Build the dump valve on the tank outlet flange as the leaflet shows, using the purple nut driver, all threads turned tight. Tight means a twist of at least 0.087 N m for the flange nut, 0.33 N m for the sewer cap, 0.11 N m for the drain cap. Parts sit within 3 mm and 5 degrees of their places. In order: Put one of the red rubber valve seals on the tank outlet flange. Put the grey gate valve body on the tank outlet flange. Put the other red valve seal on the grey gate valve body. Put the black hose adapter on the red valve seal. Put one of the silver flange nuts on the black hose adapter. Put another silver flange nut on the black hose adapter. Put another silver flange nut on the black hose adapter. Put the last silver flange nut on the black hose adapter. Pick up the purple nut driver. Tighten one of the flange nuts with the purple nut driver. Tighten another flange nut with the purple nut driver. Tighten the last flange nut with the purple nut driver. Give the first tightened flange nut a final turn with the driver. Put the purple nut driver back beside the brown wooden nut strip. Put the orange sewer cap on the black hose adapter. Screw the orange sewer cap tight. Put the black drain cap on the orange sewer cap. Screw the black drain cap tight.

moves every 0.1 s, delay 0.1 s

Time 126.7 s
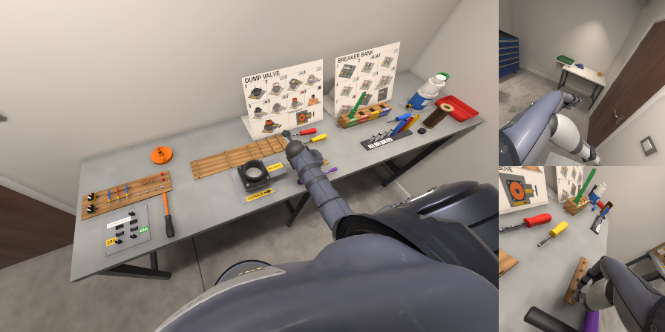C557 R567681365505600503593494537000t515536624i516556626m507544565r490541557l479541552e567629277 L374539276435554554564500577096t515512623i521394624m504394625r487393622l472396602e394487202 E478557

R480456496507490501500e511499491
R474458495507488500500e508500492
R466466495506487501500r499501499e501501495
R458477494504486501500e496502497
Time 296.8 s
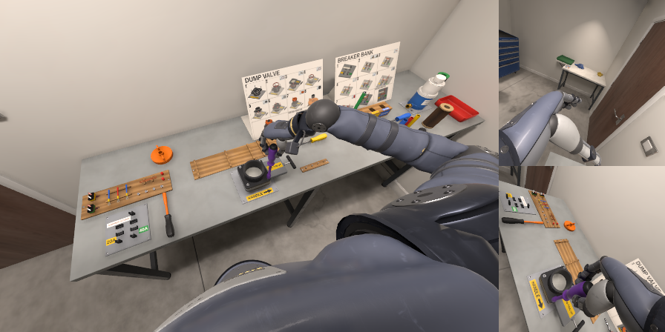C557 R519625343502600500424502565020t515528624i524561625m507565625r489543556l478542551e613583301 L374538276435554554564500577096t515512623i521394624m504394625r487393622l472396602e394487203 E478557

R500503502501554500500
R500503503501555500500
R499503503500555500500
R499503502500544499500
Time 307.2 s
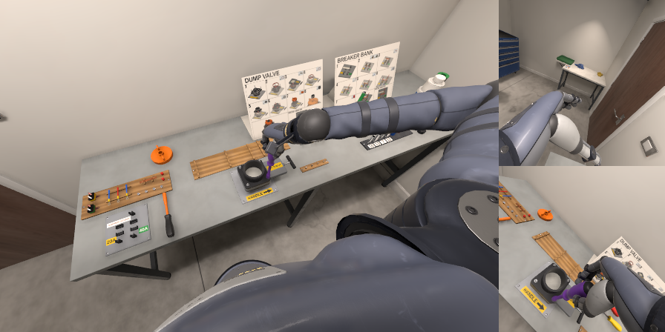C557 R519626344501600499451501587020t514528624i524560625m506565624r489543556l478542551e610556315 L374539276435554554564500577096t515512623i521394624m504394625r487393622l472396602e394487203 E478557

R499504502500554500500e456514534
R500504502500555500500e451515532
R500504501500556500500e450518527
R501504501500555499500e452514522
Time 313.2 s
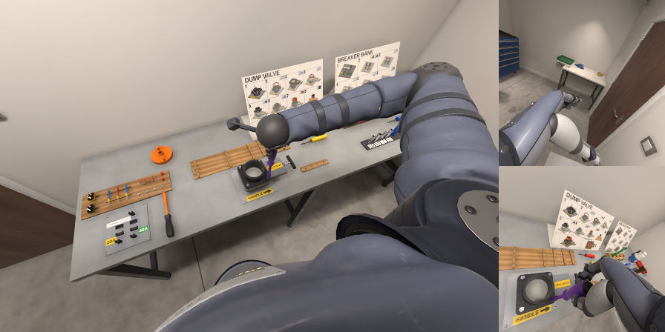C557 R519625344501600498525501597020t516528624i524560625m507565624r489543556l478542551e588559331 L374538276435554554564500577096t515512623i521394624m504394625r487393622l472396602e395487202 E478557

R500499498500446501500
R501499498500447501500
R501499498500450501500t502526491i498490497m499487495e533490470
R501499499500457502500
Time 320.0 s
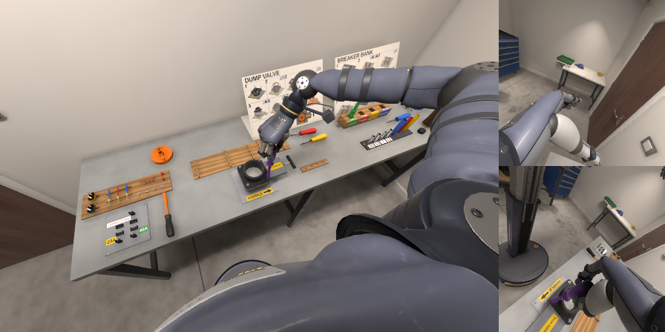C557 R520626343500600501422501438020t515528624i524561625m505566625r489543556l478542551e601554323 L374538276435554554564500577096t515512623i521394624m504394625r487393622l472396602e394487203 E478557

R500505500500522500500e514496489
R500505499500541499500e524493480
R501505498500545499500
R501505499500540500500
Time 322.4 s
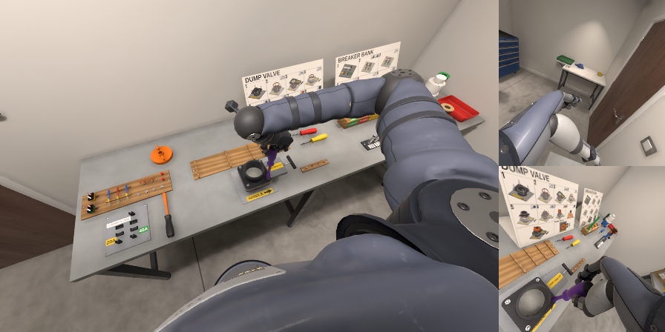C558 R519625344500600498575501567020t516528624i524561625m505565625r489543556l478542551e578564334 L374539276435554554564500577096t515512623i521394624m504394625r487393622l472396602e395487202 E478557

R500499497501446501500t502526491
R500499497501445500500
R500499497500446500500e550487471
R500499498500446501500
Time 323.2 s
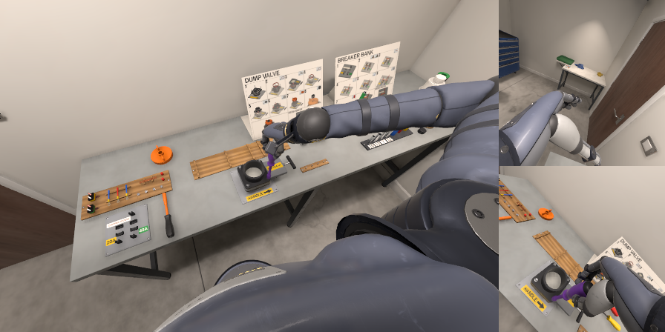C557 R519625343503600499437502578020t515528624i524561625m505565625r489543556l478542551e610554315 L374539276435554554564500577096t515512623i521394624m504394625r487393622l472396602e394487202 E478557

R500499500500464502500
R500499500500466501500
R501499501500468501500
R501499501500468500500
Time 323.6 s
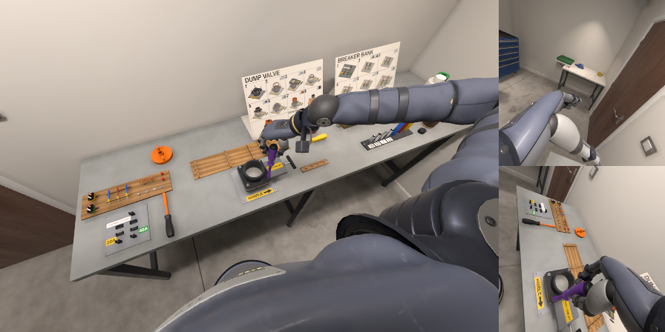C557 R520625343502600500407502536020t515528624i524561625m505565625r489543556l478542551e613550311 L374539276435554554564500577096t515512623i521394624m504394625r487393622l472396602e395487202 E478557

R501499500500467500500
R501499499500465500500e491506510 Le500500500
R501499499499463501500
R501500500499457501500
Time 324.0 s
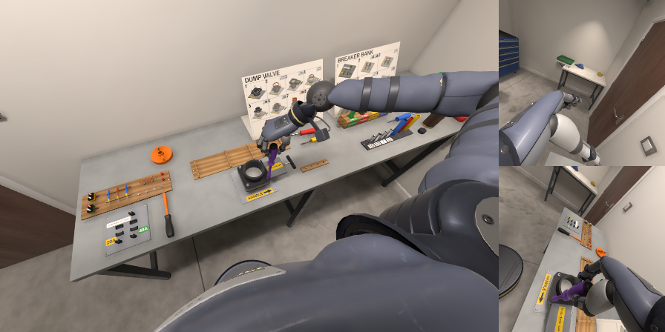C557 R520624343502600501400502494020t515528624i524561625m505565625r489543556l478542551e611551314 L374538276435554554564500577096t515512623i521394624m504394625r487393622l472396602e395487202 E478557

R501500501500452501500
R500504500500466500500
R499508500500486500500
R500507499
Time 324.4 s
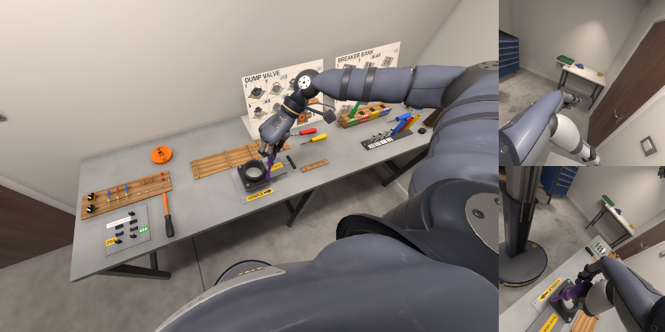C557 R521626343500600501421501438020t515528624i524561625m505565625r489543556l478542551e603554321 L374539276435554554564500577096t515512623i521394624m504394625r487393622l472396602e395487202 E478557

hold
hold
R502505501
R501505502500503499500
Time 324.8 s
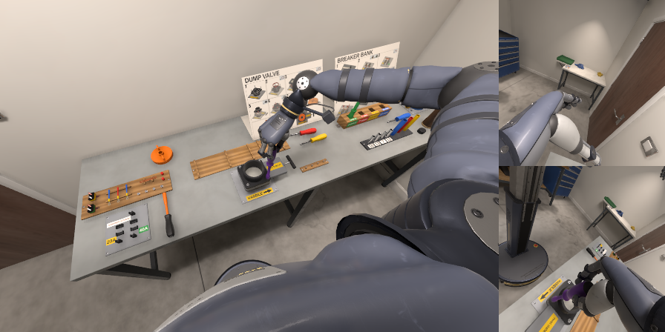C557 R520626343500600501422501438020t515528624i524561625m505565625r489543556l478542551e602554323 L374538276435554554564500577096t515512623i521394624m504394625r487393622l472396602e395487203 E478557

R500505501500520499500
R500505499500540499500e524495480
R501505498499545500500e523495479
R502505499500541500500t501525491i498490497e519495482
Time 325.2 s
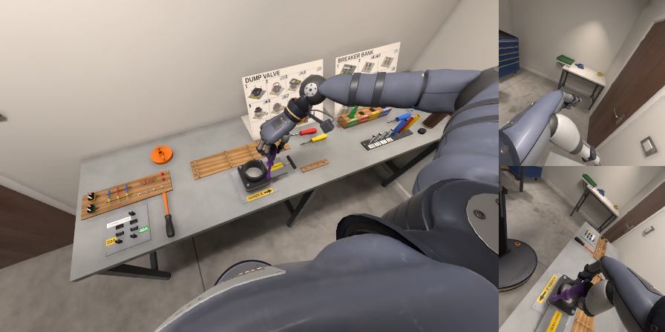C557 R520626343501600501404502470020t515528624i524560625m505565624r489543556l478542551e607553319 L374539276435554554564500577096t515512623i521394624m504394625r487393622l472396602e395487203 E478557

R501506500500537500500
R499506500500535500500
R499505500499534500500
R499505500500533500500
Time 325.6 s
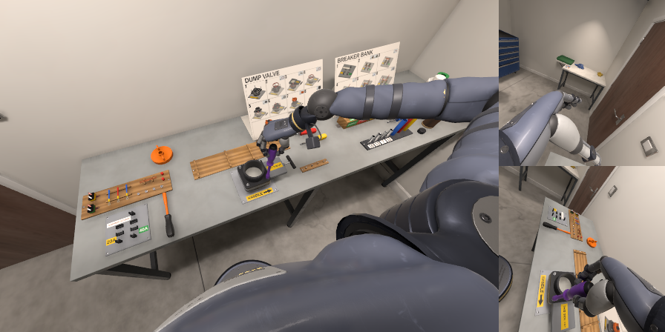C557 R520626343502600501403501523020t514528624i524560625m505566624r489543556l478542551e612552313 L374539276435554554564500577096t515512623i521394624m504394625r487393622l472396602e395487203 E478557

R500505500500533500500
R501505500500535500500
R501505501500537500500
R500505502500540500500t504525491
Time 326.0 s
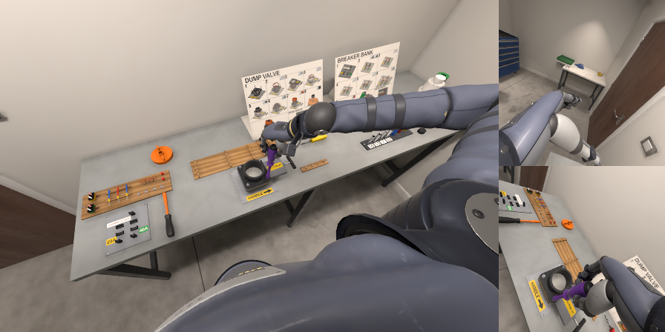C557 R519626343502600500421501561020t513528624i524560625m505566624r489543556l478542551e613553312 L374539276435554554564500577096t515512623i521394624m504394625r487393622l472396602e395487203 E478557

R499505502500546500500
R499505502500551500500
R499505502500554500500e456516534
R500505502500555500500e451515533
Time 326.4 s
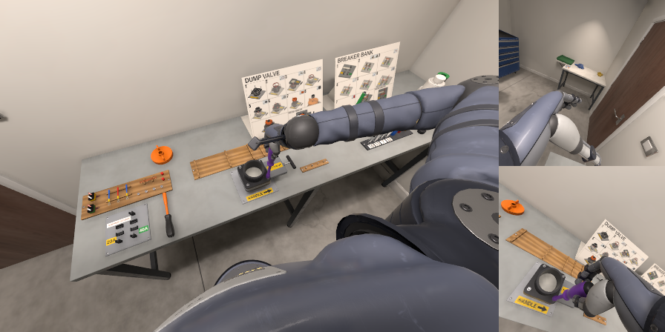C557 R519626344501600499474501596020t514528624i524560625m505566624r489543556l478542551e604559320 L374539276435554554564500577096t515512623i521394624m504394625r487393622l472396602e395487203 E478557

R501505502500555499500e451517528
R501505501500555499500e453518522
R501505500500555499500e455504520
R501504500500546499500e465496515
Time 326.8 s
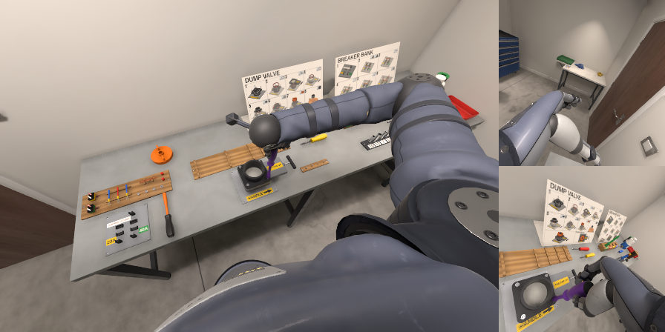C557 R519626345500600499559501581020t514528624i524560625m505566624r489543556l478542551e585565332 L374539276435554554564500577096t515512623i521394624m504394625r487393622l472396602e395487203 E478557

R501502500500521499500e484494507
R501499500500500500500
R501497500500491501500
R501496500500483501500
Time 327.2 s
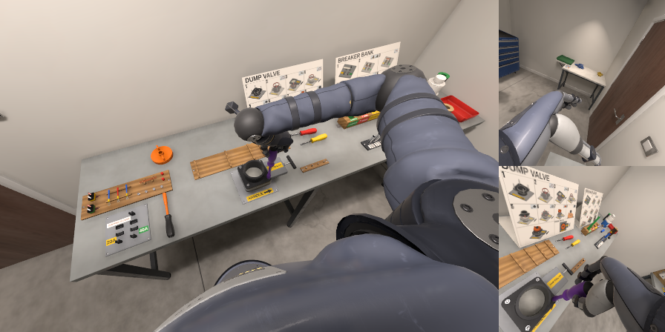C557 R519626344500600499577501564020t515528624i524560625m505566625r489543556l478542551e577562335 L374539276435554554564500577096t515512623i521394624m504394625r487393622l472396602e395487202 E478557

R500496499500468500500
R499497498500454500500
R499499498500449500500e541485482
R500499498500448501500
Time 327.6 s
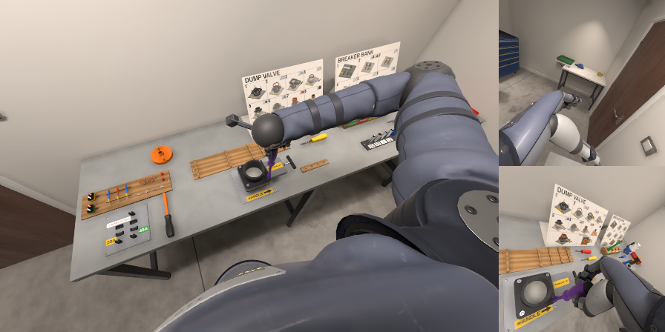C557 R519625344501600498535501594020t515528624i524561625m505566625r489543556l478542551e586559332 L374539276435554554564500577096t515512623i521394624m504394625r487393622l472396602e395487202 E478557

R500499497500448501500
R501499497500449501500e545489467
R501499498500449501500
R500499499500452501500
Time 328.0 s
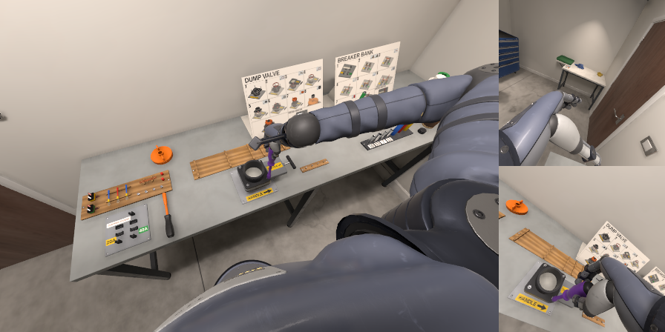C557 R519625343502600499462502592020t515528624i524561625m505566625r489543556l478542551e604554321 L374538276435554554564500577096t515512623i521394624m504394625r487393622l472396602e394487202 E478557

R500499499500458501500
R501499499500463501500
R501500500499466501500e506491494 Le500500500
R501500501499467501500
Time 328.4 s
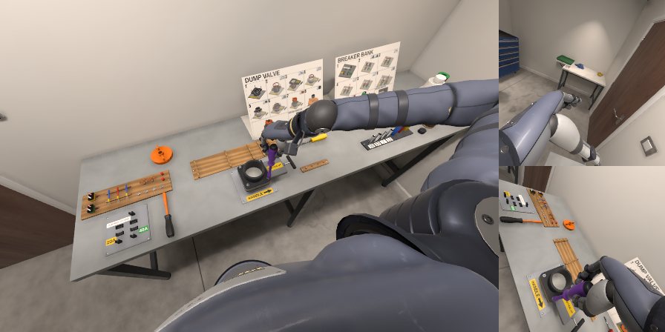C557 R520625342502600500416502554020t515528624i524561625m505566625r489543556l478542551e613551312 L374538276435554554564500577096t515512623i521394624m504394625r487393622l472396602e395487202 E478557

R501499501500468501500
R501499500500468501500
R501499500500466500500t503524492e494507507 Le500500500
R501499500500463500500e490513509
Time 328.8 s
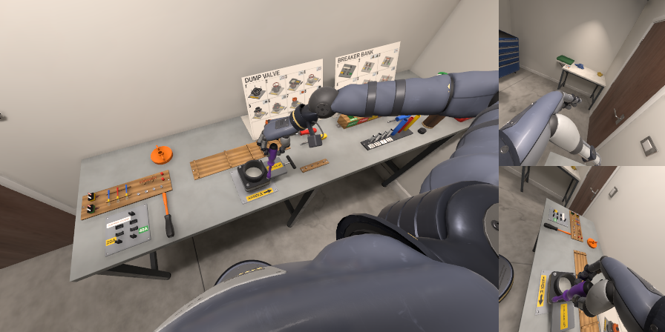C557 R520625343502600500401501516020t515528624i524561625m505566625r489543556l478542551e612549312 L374538276435554554564500577096t515512623i521394624m504394625r487393622l472396602e395487202 E478557

R501500500500460501500
R501500500500455501500
R501501500500456500500
R500506500499473500500
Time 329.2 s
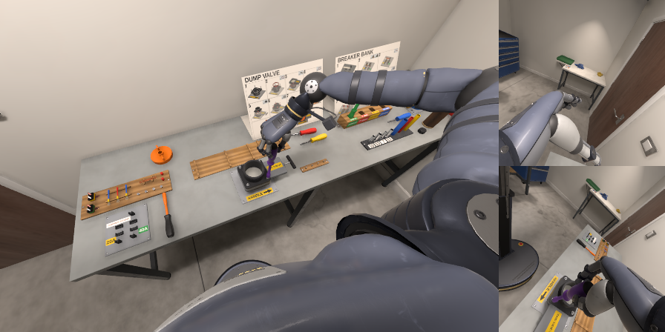C557 R521624343500600501413501451020t515528624i524561625m505566625r489543556l478542551e606553318 L374538276435554554564500577096t515512623i521394624m504394625r487393622l472396602e395487202 E478557

R499509500
hold
R502505499
hold
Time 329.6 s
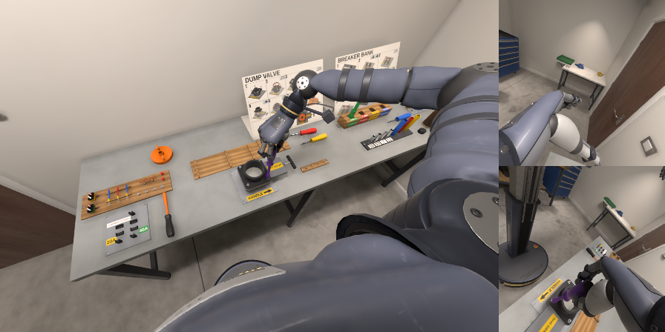C557 R520626343500600501422500438020t515528624i524561625m505566624r489543556l478542551e602555323 L374538276435554554564500577096t515512623i521394624m504394625r487393622l472396602e395487202 E478557

hold
R500505501500521499500
R500505500500541499500
R501505498500546499500t503525491e525494478
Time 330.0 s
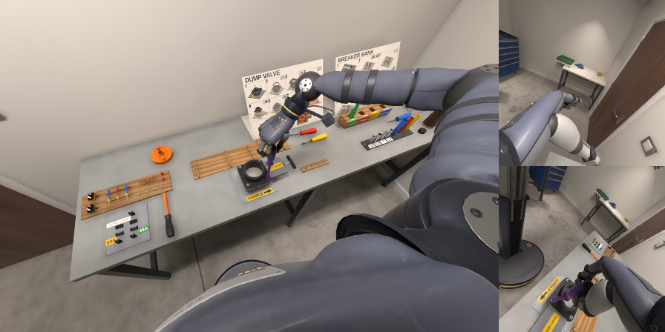C557 R520626343500600501415501447020t515528624i524560625m505566624r489543556l478542551e604554321 L374538276435554554564500577096t515512623i521394624m504394625r487393622l472396602e395487202 E478557

R502506498500542500500e519492482
R501506499500539500500e514497485
R500506500500536500500e510501488
R499506500500534500500
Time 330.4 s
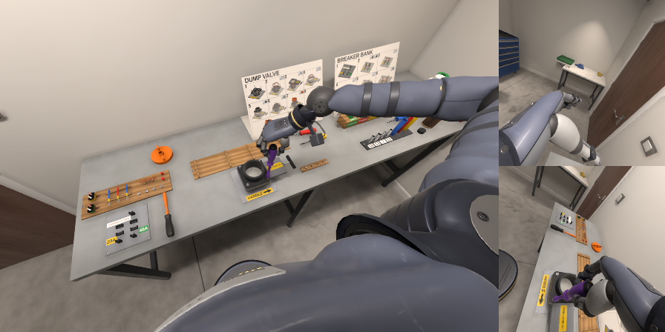C557 R520626343501600501401501512020t515528624i524560625m505566624r489543556l478542551e611552314 L374538276435554554564500577096t515512623i521394624m504394625r487393622l472396602e395487203 E478557

R499506500500531500500
R500505500500523500500
R501505499499516500500
R501505500499513500500t503526491i498489496
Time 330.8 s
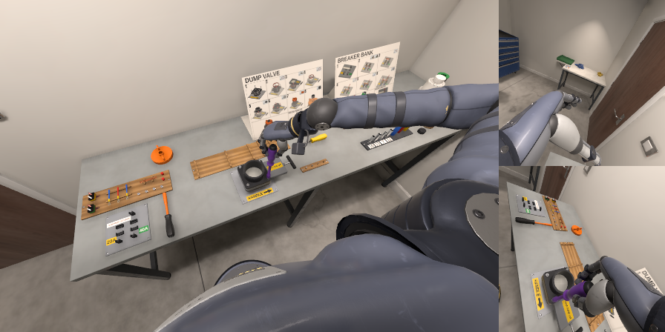C557 R519626343502600500413501549020t515528624i524560625m505566624r489543556l478542551e614553311 L374539276435554554564500577096t515512623i521394624m504394625r487393622l472396602e395487203 E478557

R501505500500512500500
R500505499500512500500
R500505499500512500500
R500505500499512500500
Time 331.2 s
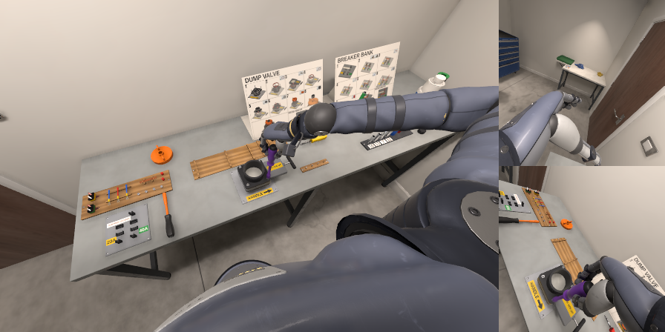C557 R519626343501600500423501563019t515528624i524560625m505566624r489543556l478542551e613554311 L374539276435554554564500577096t515512623i521394624m504394625r487393622l472396602e395487203 E478557

R501505500499512500500
R501505500500516500500
R500506500500530500500
R499506500499543500500
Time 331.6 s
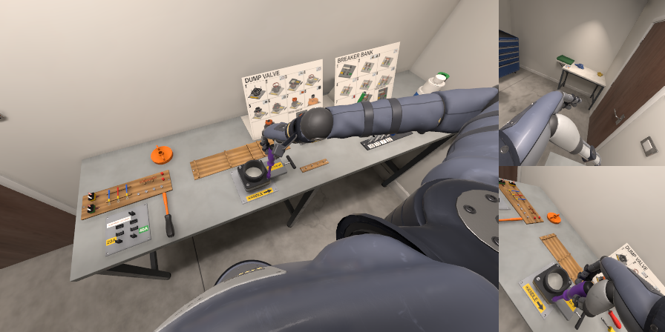C557 R519626344501600500439501579019t515528624i524560625m505566624r489543556l478542551e612556313 L374539276435554554564500577096t515512623i521394624m504394625r487393622l472396602e395487203 E478557

R499505501499550500500e466514530
R499505502500552500500e457514533
R500506502500552500500e453516530
R500505501500547499500
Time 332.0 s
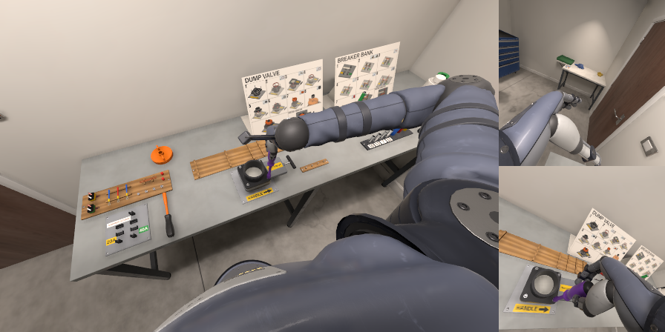C557 R519626344500600499506501600019t515528624i524560625m505565624r489543556l478542551e599561324 L374539276435554554564500577096t515512623i521394624m504394625r487393622l472396602e395487203 E478557

R500505500500529499500
hold
R501505500500502500500
hold
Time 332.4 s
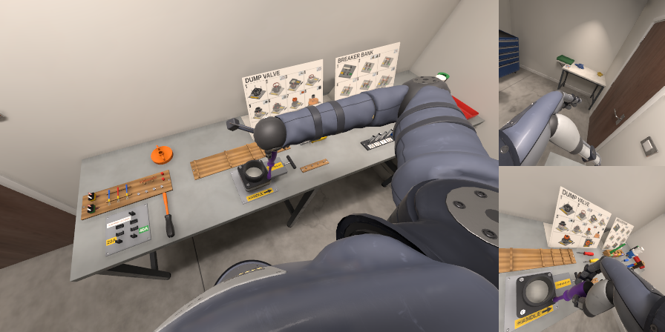C557 R519626344501600499540500592019t515528624i524560625m505565624r489543556l478542551e588565330 L374539276435554554564500577096t515512623i521394624m504394625r487393622l472396602e395487203 E478557

R501504500
R500499500
R500495500500494500500
R500495500500476501500
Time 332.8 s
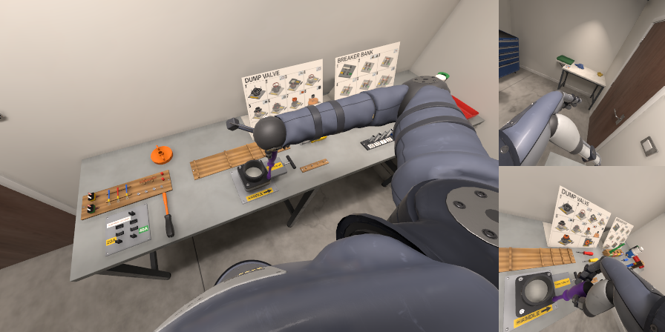C557 R519626344501600499539501592020t515528624i524560625m505566625r489543556l478542551e588565330 L374539276435554554564500577096t515512623i521394624m504394625r487393622l472396602e395487202 E478557

R500496498500458501500
R501498496500450501500e545482472
R501498496500449501500t503525491e543482469
R501499498500450501500e538486468
